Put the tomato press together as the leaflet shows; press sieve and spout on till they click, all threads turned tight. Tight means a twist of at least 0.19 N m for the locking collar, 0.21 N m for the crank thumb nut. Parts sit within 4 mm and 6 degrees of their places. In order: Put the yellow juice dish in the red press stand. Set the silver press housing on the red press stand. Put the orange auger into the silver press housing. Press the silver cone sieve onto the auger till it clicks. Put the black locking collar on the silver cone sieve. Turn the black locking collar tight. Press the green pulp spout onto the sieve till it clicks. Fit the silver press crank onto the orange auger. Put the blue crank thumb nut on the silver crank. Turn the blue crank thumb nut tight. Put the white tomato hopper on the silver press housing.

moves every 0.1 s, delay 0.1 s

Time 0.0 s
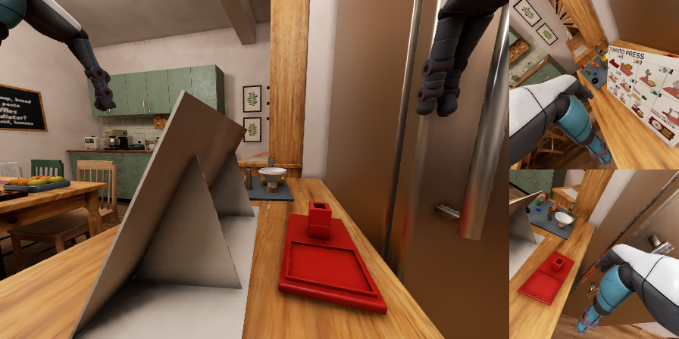C508 R556485294500600501532499595119t521486652i530630654m506630655e638492233 L420478319500600501469501405119t521513652i530370654m506370654e336494246 E518509

hold
R500499500 L500499500
R500496500e500497500 L500496499e500496498
R500493499e499494499 L500493499e500491496
R500489498e499490499 L500489499e500487495
R500486499e499487498 L500486499e499484495
R499482500e498484497 L499483499e499480494
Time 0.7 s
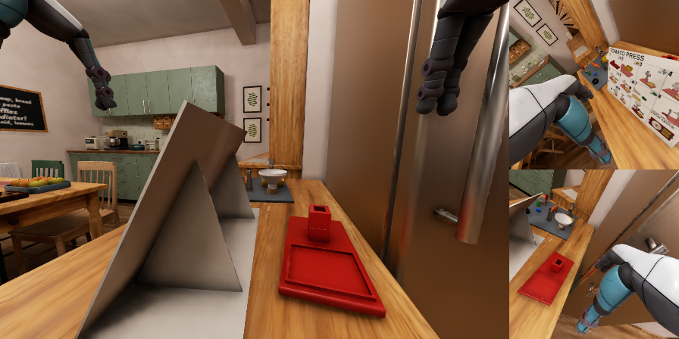C508 R556485295500600501532499595119t521486652i530630654m506630655e638492233 L420477319500600501469501405119t521513652i530370654m506370654e336493245 E518509

R499479499e498482497 L499480499e500477493
R500476498e497481498 L500476499e501474492
R500475499e496480499 L500474499501500500500e501472492
R500477500501500500500e497480499 L500477499e500474493
R499480500e498481497 L500480500e499476494
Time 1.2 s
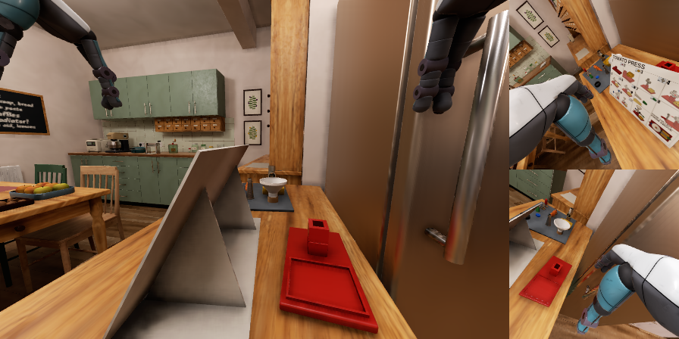C508 R557484297500600501532499595119t521486652i530630654m506630655e637493236 L421476322500600501469501405119t521513652i530370654m506370654e337491245 E518509

R500481500e498482497 L500482500e499477494
R500481500e498482498 L500481500e499476494
R500480500e498481498 L500480500e499475494
R500479499e498480498 L500479499e499475494
R500478499e498480497 L500478499e499474494
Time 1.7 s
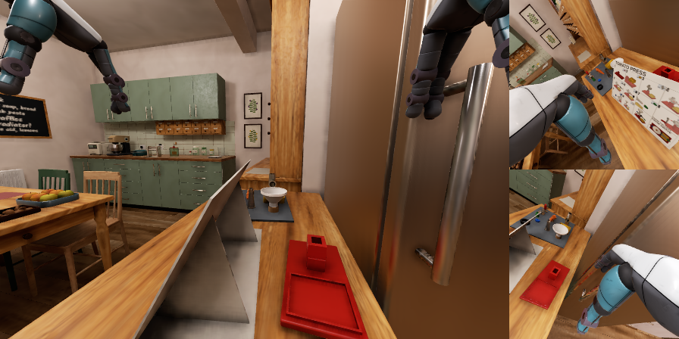C508 R558486302500600501532499595119t521486652i530630654m506630655e638496239 L423478326500600501469501405119t521513652i530370654m506370654e339490246 E518509

R500478500e498480497 L500478500e499474493
R500480501e498480497 L500480501e499475494
R500482500e498481497 L500481501e499476495
R500480500e498481498 L500479500e499476494
R500479500e498481498 L500479500e499476494
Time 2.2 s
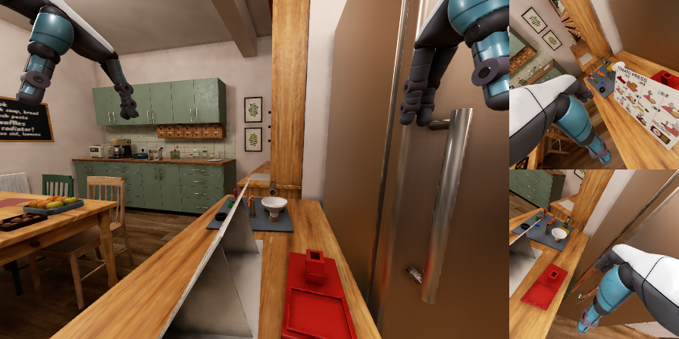C508 R559488306500600501532499595119t521486652i530630654m506630655e638499241 L424481330500600501469501405119t521513652i530370654m506370654e340489247 E518509

R500480500e498481498 L500480500e499476495
R500479501e498480498 L500480500e500476495
R500479501e498481498 L500480500e500476495
R500480500e498481498 L500480501e500477496
R500481500e498482498 L500480501e500477496
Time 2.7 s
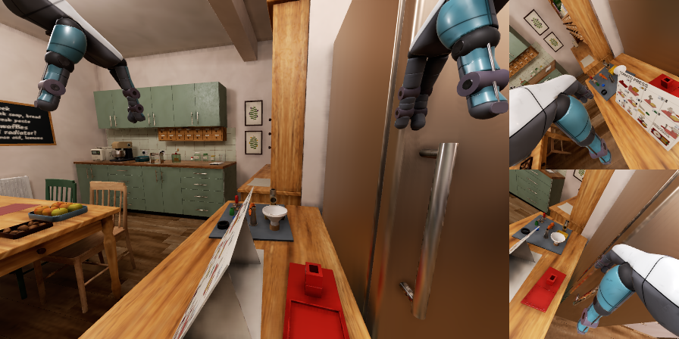C508 R561489310500600501532499595119t521486652i530630654m506630655e638501244 L425482334500600501469501405119t521513652i530370654m506370654e341489248 E518509

R500480500e498481499 L500480500e501477496
R500480501e498481499 L500480500e501477496
R500481501e498481498 L500480500e500478496
R500481500e498482498 L500481501e500478497
R500479500e498481498 L500480501e501477497
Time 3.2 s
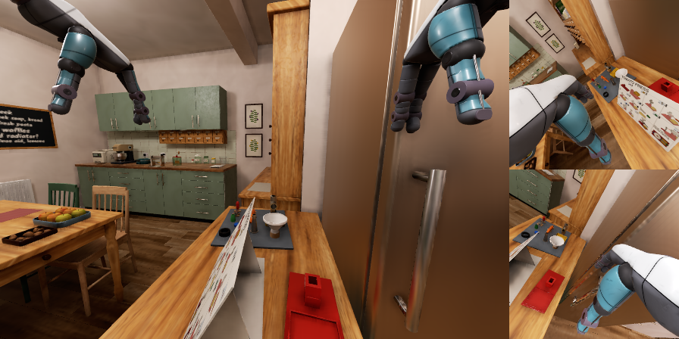C508 R562490313500600501532499595119t521486652i530630654m506630655e638502246 L426483337500600501469501405119t521513652i530370654m506370654e343488249 E518509

R501480501e498481498 L501480500e501478496
R501480500e498482499 L501480500e501479497
R500481500e498482499 L500481500e500479497
R500479500e498480499 L500479500e501477496
R500479500e498480498 L500479500e501477497
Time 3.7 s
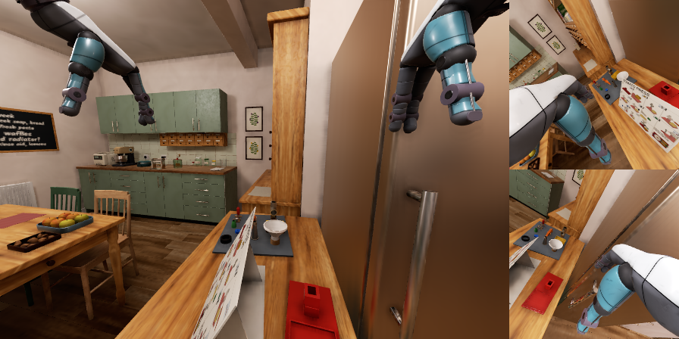C508 R563491315500600501532499595119t521486652i530630654m506630655e638503248 L427483340500600501469501405119t521513652i530370654m506370654e344486250 E518509

R500480500e498480498 L500480500e501478497
R500480500e498481499 L500480500e501478497
R500480500e498481499 L500480500e501478497
R500480501e498481499 L500480501e500478498
R500479501e498480499 L500479500e500477497
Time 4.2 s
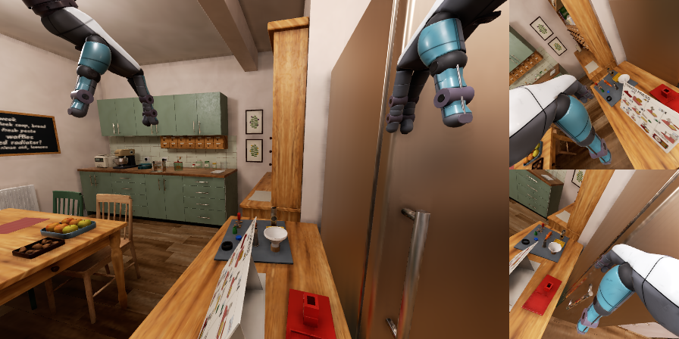C508 R563491318500600501532499595119t521486652i530630654m506630655e637504250 L428483342500600501469501405119t521513652i530370654m506370654e345485251 E518509

R500478500e498479498 L500478500e501476497
R500480500e498481498 L500479500e501477497
R500482500e499483498 L500482501e500478497
R500486501e500484498 L500486501e499480497
R500490501e500487498 L500490501e498484498
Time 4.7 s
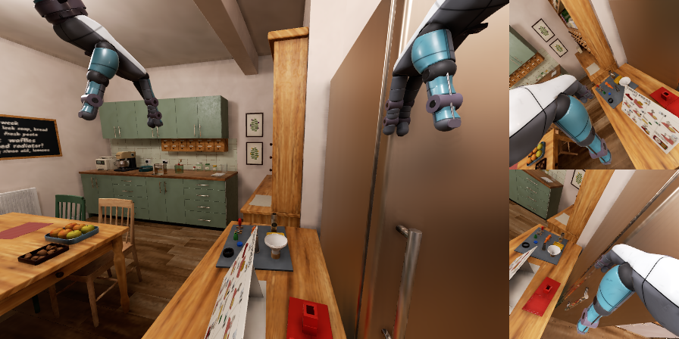C508 R564492321500600501532499595119t521486652i530630654m506630655e638506252 L429484346500600501469501405119t521513652i530370654m506370654e347485253 E518509

R501494501499500500500e500493499 L500494501e499489500
R501497501 L501497501499500500500
L501499501
hold
R500498500
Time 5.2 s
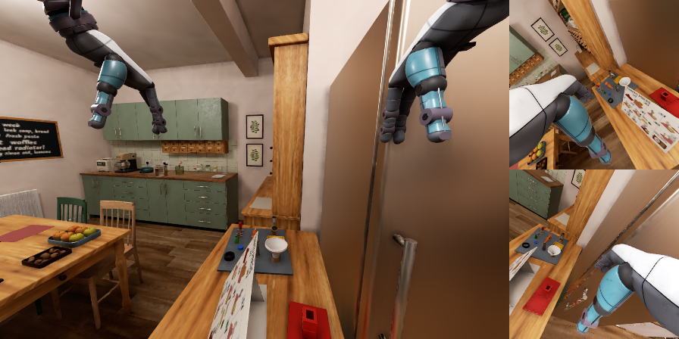C508 R565495324500600500532500595119t521486652i530630654m506630655e638509254 L430488348500600500469500405119t521513652i530370654m506370654e347485254 E518509

hold
hold
hold
B499502498
B497505496
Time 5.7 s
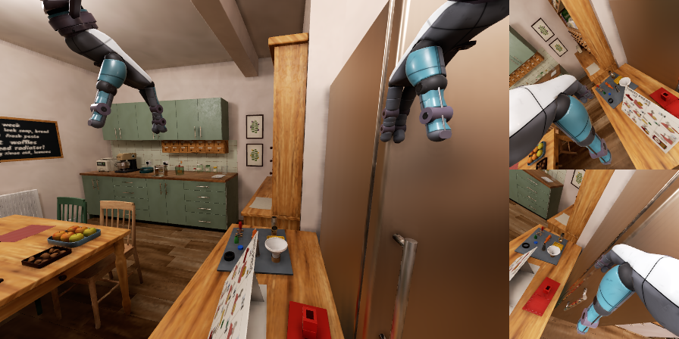C508 R565495324500600501532499595119t521486652i530630654m506630655e638508254 L430487348500600500469500405119t521513652i530370654m506370654e347485254 E518509

B495508493
B493510491
B491512489
B490515488
B489518485
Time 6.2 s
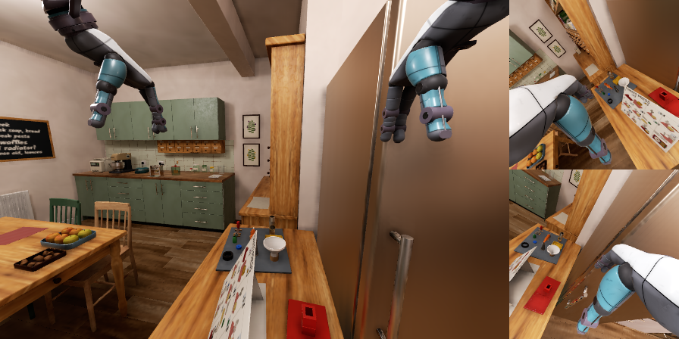C508 R565495324500600501532499595119t521486652i530630654m506630655e638508253 L430487348500600500469500405119t521513652i530370654m506370654e347485254 E518509

B487520483
B485522481
B484524479
B483526477
B482528476
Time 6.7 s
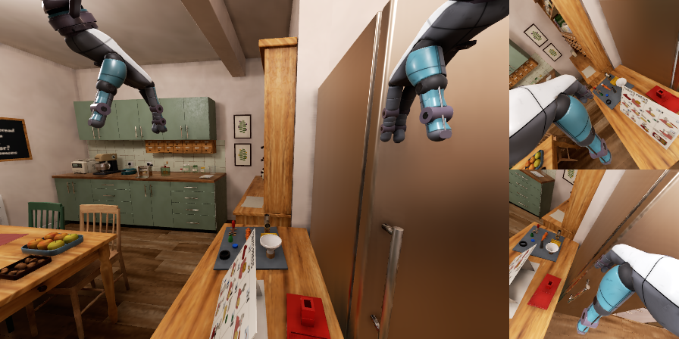C508 R565495324500600501532499595119t521486652i530630654m506630655e638508253 L430487348500600500469500405119t521513652i530370654m506370654e347485254 E518509

B480530474
B479532473
B479534471
B478536470
R499500500 B477537469
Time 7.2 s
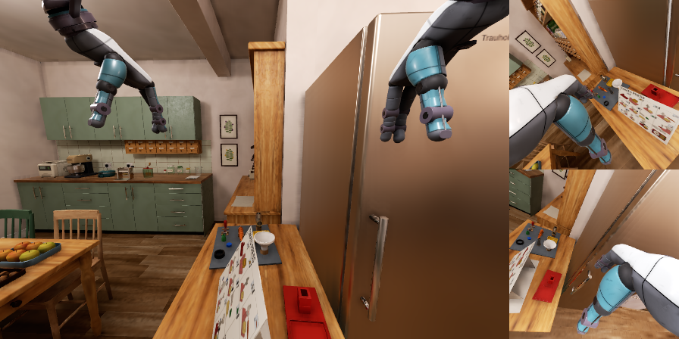C508 R565495324500600501532499595119t521486652i530630654m506630655e636508251 L430487348500600500469500405119t521513652i530370654m506370654e346485255 E518509

B476537468
B475538467
B475539466
B475540466
B474541465
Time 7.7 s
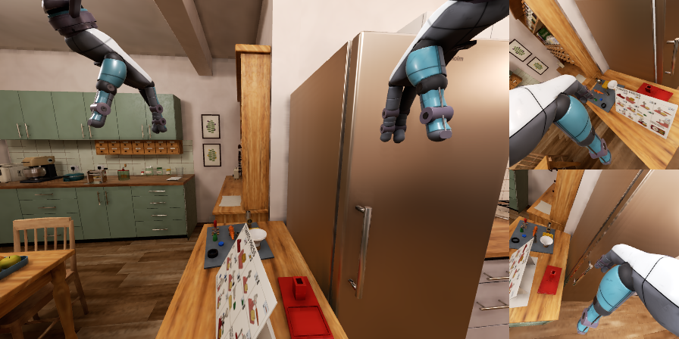C508 R565495324500600501532499595119t521486652i530630654m506630655e638508254 L430487348500600500469500405119t521513652i530370654m506370654e347485254 E518509

B474541465
B474541465
B474541465
B474541465
B474541465
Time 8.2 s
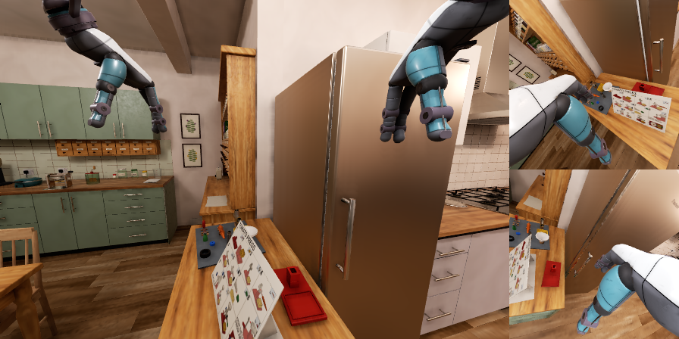C508 R565495324500600501532499595119t521486652i530630654m506630655e638508253 L430487348500600500469500405119t521513652i530370654m506370654e348485254 E518509

B474540466
B475539467
B476538468
B477537468
B477536469
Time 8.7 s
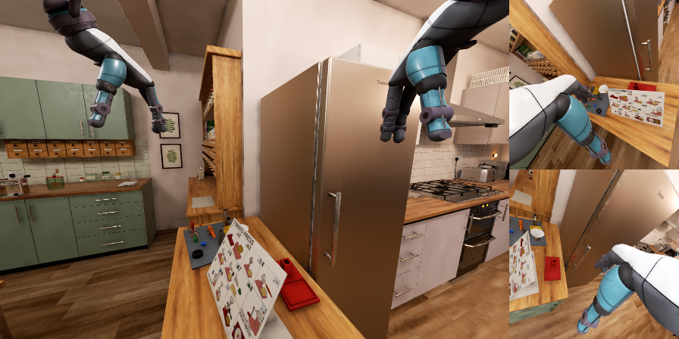C508 R565495324500600501532499595119t521486652i530630654m506630655e638508254 L430487348500600500469500405119t521513652i530370654m506370654e348485254 E518509

B478535470
B478534472
B479532473
B481529474
B482527476
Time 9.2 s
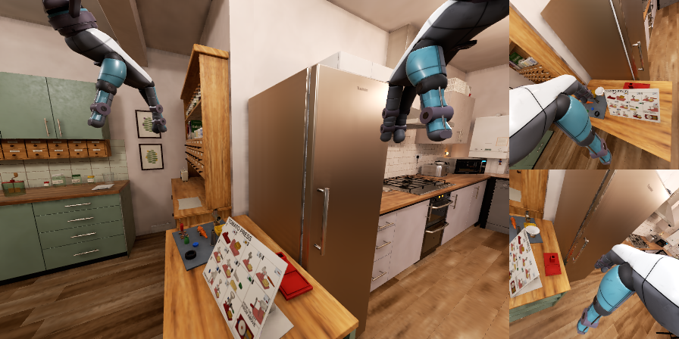C508 R565495324500600501532499595119t521486652i530630654m506630655e638508253 L430487348500600500469500405119t521513652i530370654m506370654e348485254 E518509

B483526478
B485524480
B486521482
B488519484
B489517485
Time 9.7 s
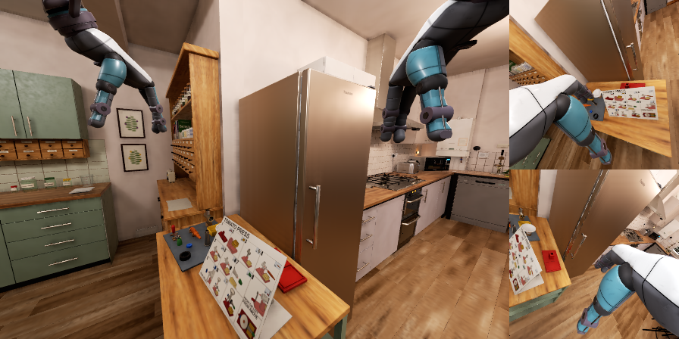C508 R565495324500600501532499595119t521486652i530630654m506630655e639508253 L430487348500600500469500405119t521513652i530370654m506370654e348485254 E518509

B491514487
B492512490
B494509492
B495506494
B497504497
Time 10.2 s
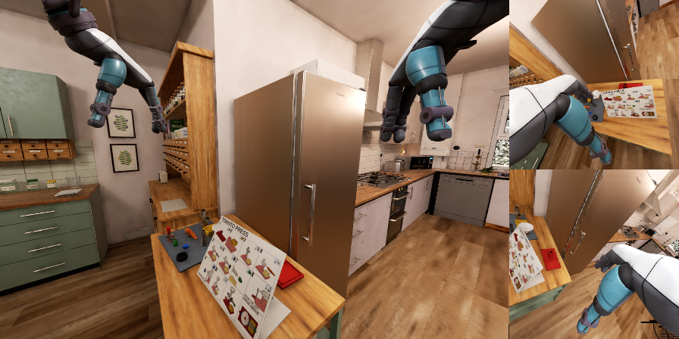C508 R565495324500600501532499595119t521486652i530630654m506630655e638508253 L430487348500600500469500405119t521513652i530370654m506370654e348485254 E518509

hold
B500501500
B501502499
B501504498
B501506498
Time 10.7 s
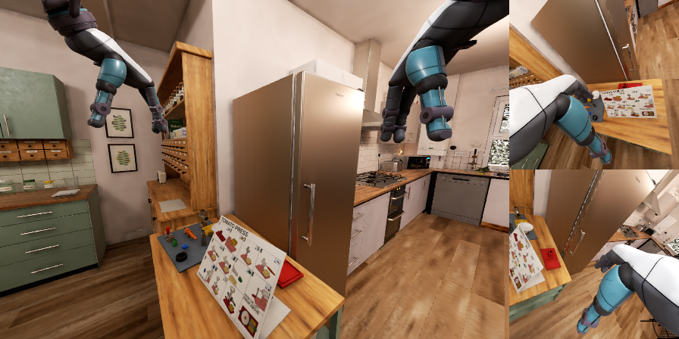C508 R565495324500600501532499595119t521486652i530630654m506630655e638508254 L430487348500600500469500405119t521513652i530370654m506370654e347485254 E518509

B501508498
B501510498
B501512497
B501513496
B502514496
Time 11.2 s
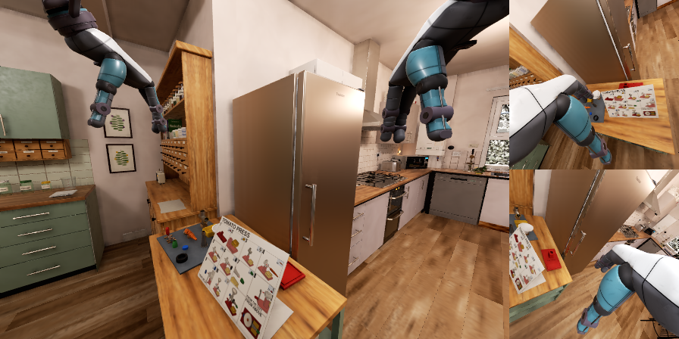C508 R565495324500600501532499595119t521486652i530630654m506630655e638508254 L430487348500600500469500405119t521513652i530370654m506370654e347485254 E518509

B502516495
B502518495
B502519494
B503521494
B503522494
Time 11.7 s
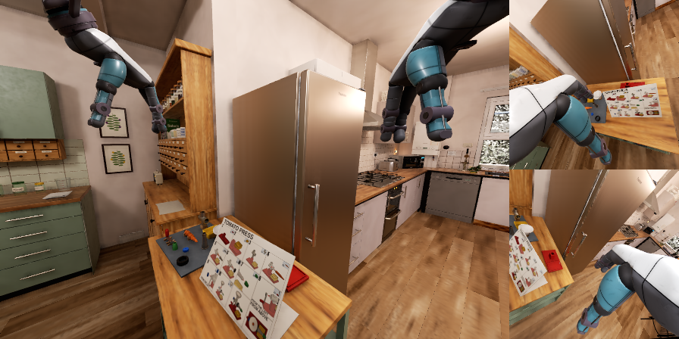C508 R565495324500600501532499595119t521486652i530630654m506630655e638508253 L430487348500600500469500405119t521513652i530370654m506370654e347485254 E518509

B503524494
B503525493
B503526492
B503528492
B503529492
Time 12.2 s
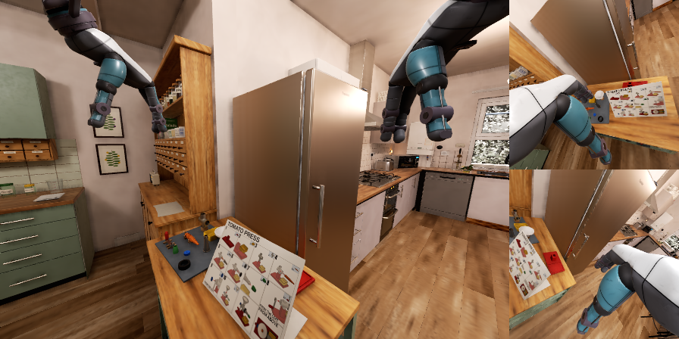C508 R565495324500600501532499595119t521486652i530630654m506630655e638508253 L430487348500600500469500405119t521513652i530370654m506370654e347485254 E518509

B504530492
B504531491
B504533491
B504534490
B505534490
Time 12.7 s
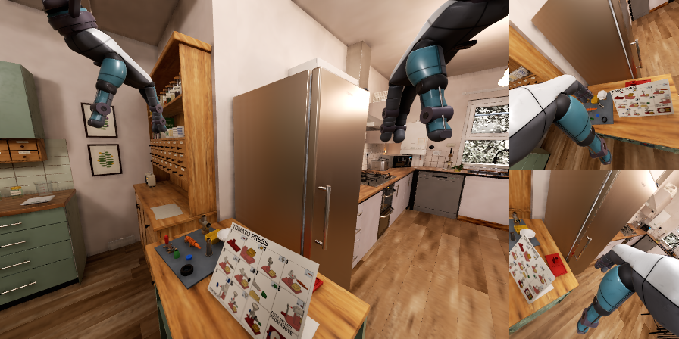C508 R565495324500600501532499595119t521486652i530630654m506630655e638508253 L430487348500600500469500405119t521513652i530370654m506370654e347485254 E518509

B505535490
B505536490
B504537490
B504538489
B505538489
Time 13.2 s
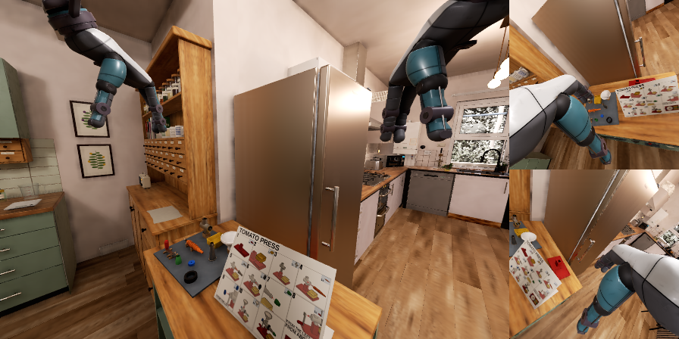C508 R565495324500600501532499595119t521486652i530630654m506630655e638508253 L430487348500600500469500405119t521513652i530370654m506370654e347485254 E518509

B505539489
B505540489
B505540489
B505540489
B505541488
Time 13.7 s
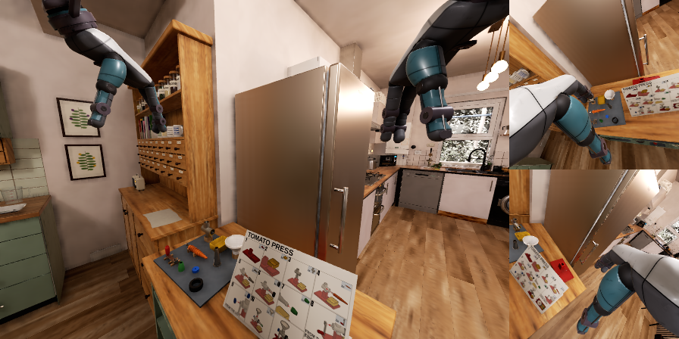C508 R565495324500600501532499595119t521486652i530630654m506630655e638508253 L430487348500600500469500405119t521513652i530370654m506370654e347485254 E518509

B506541488
B506541488
B505541489
B505541489
B505541488
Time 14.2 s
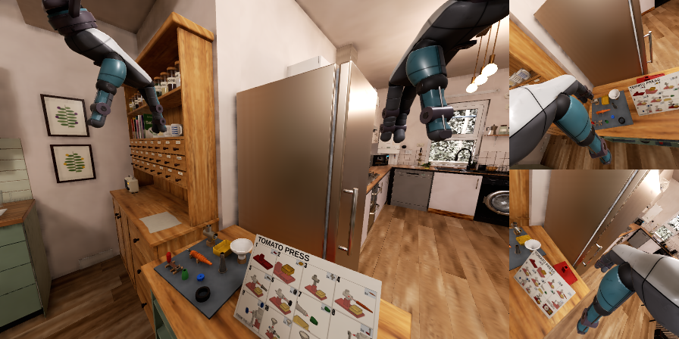C508 R565495324500600501532499595119t521486652i530630654m506630655e638508253 L430487348500600500469500405119t521513652i530370654m506370654e347485254 E518509

B505541488
B505541488
B505541489
B505540489
B506539489
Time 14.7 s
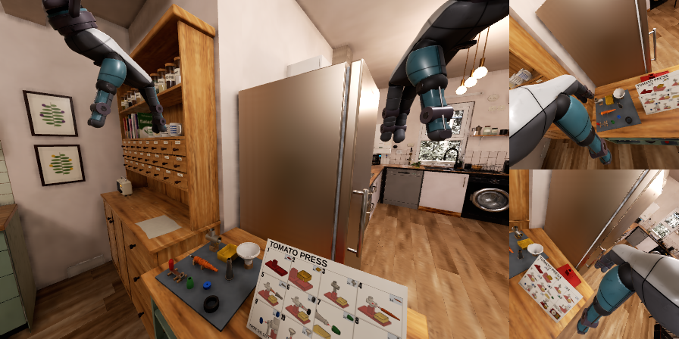C508 R565495324500600501532499595119t521486652i530630654m506630655e638508253 L430487348500600500469500405119t521513652i530370654m506370654e347485254 E518509

B506539489
B505539489
B504538489
B504538489
B505537490
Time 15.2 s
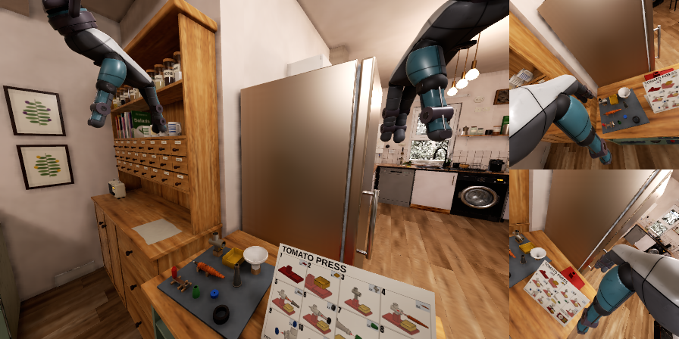C508 R565495324500600501532499595119t521486652i530630654m506630655e638508253 L430487348500600500469500405119t521513652i530370654m506370654e347485254 E518509

B505536490
B505535490
B504534490
B504533491
B504532491
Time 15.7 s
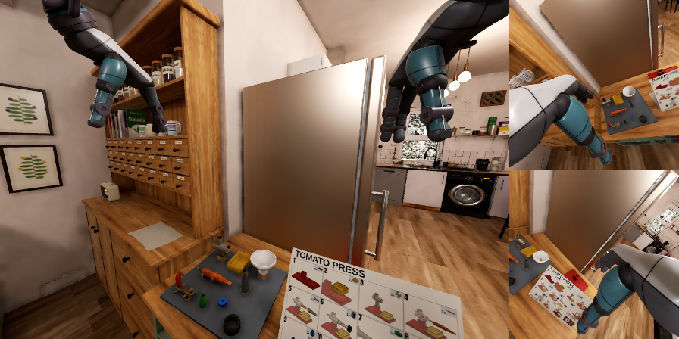C508 R565495324500600501532499595119t521486652i530630654m506630655e638508253 L430487348500600500469500405119t521513652i530370654m506370654e347485254 E518509

B504531491
B504529491
B503528492
B503527493
B503526493
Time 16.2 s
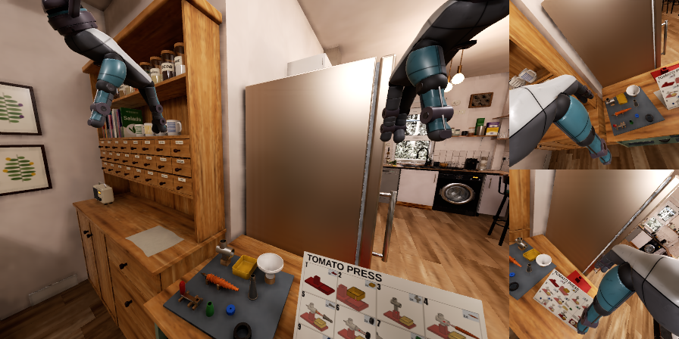C508 R565495324500600501532499595119t521486652i530630654m506630655e638508253 L430487348500600500469500405119t521513652i530370654m506370654e348485254 E518509

B503525493
B503523493
B503521494
B503520494
B502519495
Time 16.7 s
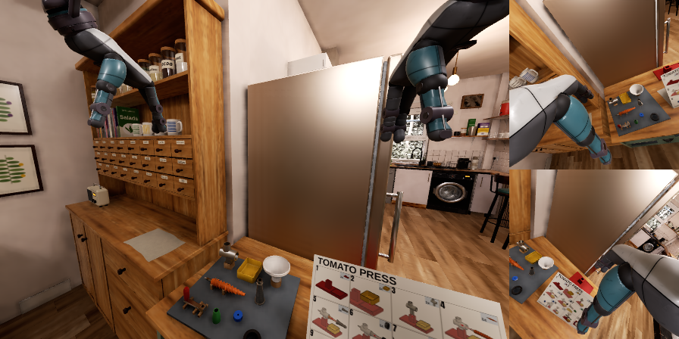C508 R565495324500600501532499595119t521486652i530630654m506630655e639508253 L430487348500600500469500405119t521513652i530370654m506370654e348485254 E518509

B502517495
B502515496
B502514496
B501512497
B501511497
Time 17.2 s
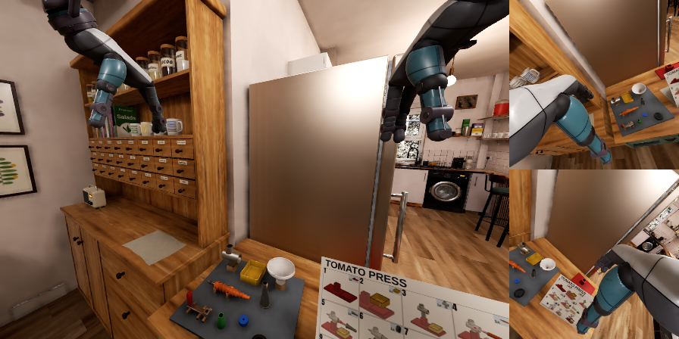C508 R565495324500600501532499595119t521486652i530630654m506630655e638508253 L430487348500600500469500405119t521513652i530370654m506370654e348485254 E518509

B501509497
B501507498
B501505499
B500504499
hold
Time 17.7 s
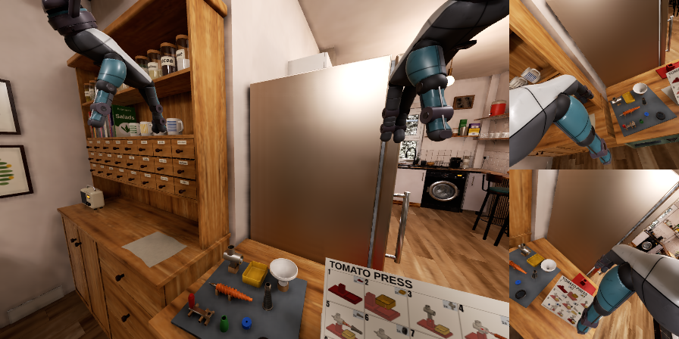C508 R565495324500600501532499595119t521486652i530630654m506630655e638508253 L430487348500600500469500405119t521513652i530370654m506370654e348485254 E518509

hold
hold
hold
hold
hold
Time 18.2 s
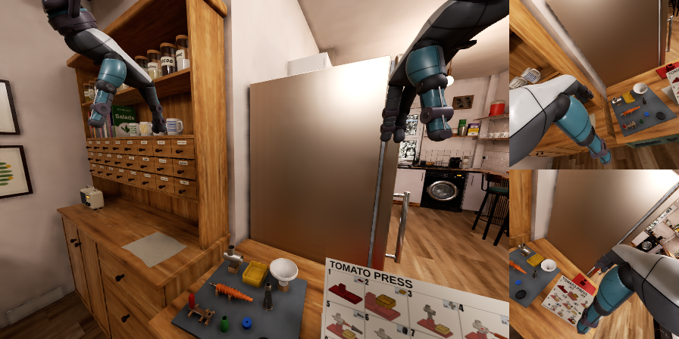C508 R565495324500600501532499595119t521486652i530630654m506630655e638508254 L430487348500600500469500405119t521513652i530370654m506370654e347485254 E518509

hold
hold
hold
E498502
E484519
E458548
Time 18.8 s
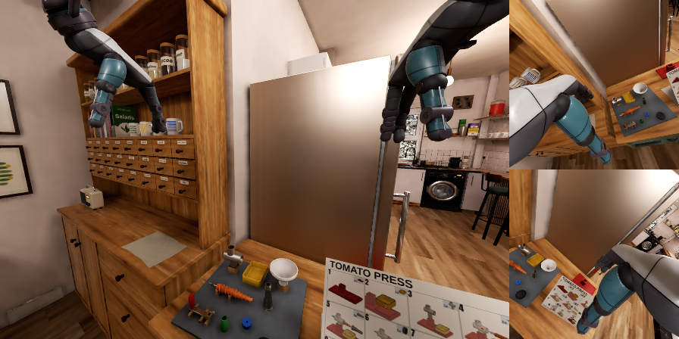C508 R565495324500600501532499595119t521486652i530630654m506630655e638508253 L430487348500600500469500405119t521513652i530370654m506370654e347485254 E518509

E431580
E413600
E413601
E431580
hold
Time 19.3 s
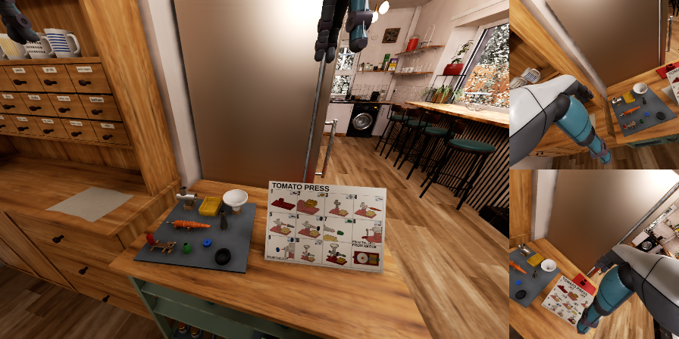C531 R529485342500600501499499600119t521486652i530630654m506630655e621499300 L393477320500600500502500400119t521513652i530370654m506370654e346476204 E499531

hold
hold
hold
hold
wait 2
R492508505e502494496 L501503511499504501500
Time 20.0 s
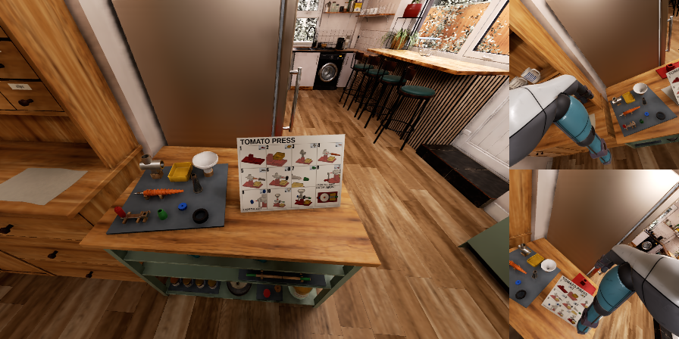C540 R512482346500600501485499599119t521486652i530630654m506630655e609495318 L381474306500600500516500401119t521513652i530370654m506370654e351472184 E490541

R482517511499501500500e502486492 L501507522498508501500
R473526517e500482491 L501517534497511502500
R467533522499501500500e493488498 L501528542496513502500
R465537523499501500500e484500509 L501536543496513502500
R464538523499501501500e479509516 L501540540497512502500
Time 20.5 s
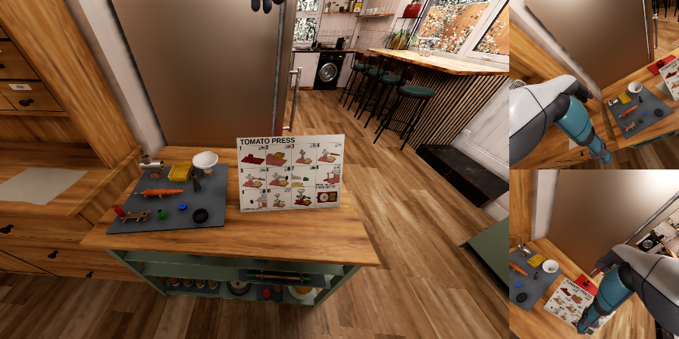C540 R502492353501600499486501599119t521486652i530630654m506630655e608489316 L381480318497600496501496400119t521514652i530370654m506370654e352469195 E490541

R465539522499501501500 L501542536498510502500
R466539520499501501500 L502544532499510501500
R467539520 L502545528499510501500
R467539521500501501500 L501543525499509501500
R467541520499501500500 L501536519499507501500
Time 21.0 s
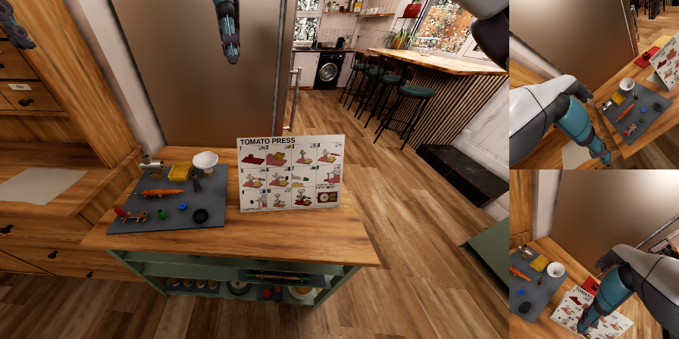C540 R484513364501600497487503599119t521486652i530630654m506630655e595495325 L382503337492599492481490402119t521514652i530370654m506370654e350471211 E490541

R467541520499501500500 L501526513499505501500
R467541520 L500513506
R468540519500501501500
R469541518
R469541519500501500500e474516510
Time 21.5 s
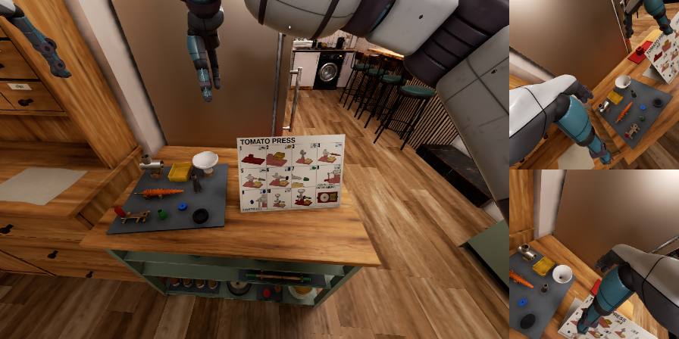C540 R466535375501600494489506599119t521486652i530630654m506630655e581505333 L382515344489599490474488404119t521514652i530370654m506370654e349473216 E490541

R469543520499501500500
R469543520
R469544519
R469542519500501501500e470527508
R470542518e470529507
